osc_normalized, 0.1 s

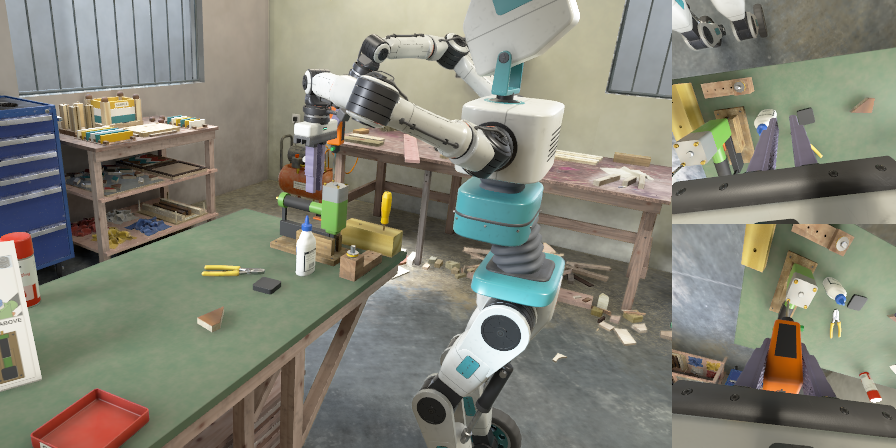R 530 48 1138, 42 7 -91, -17 99 0, 42. L 451 283 1038, 0 0 -100, 4 100 0, 19. Base. Camera -213 1430 1429, 43 -83 -35, -88 -48 5

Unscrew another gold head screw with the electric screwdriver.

[0.000, 0.000, 0.000, 0.000, 0.000, 0.000, 0.50, 0.000, 0.000, 0.000, 0.000, 0.000, 0.000, 0.71, 0.000, 0.000, 0.000]
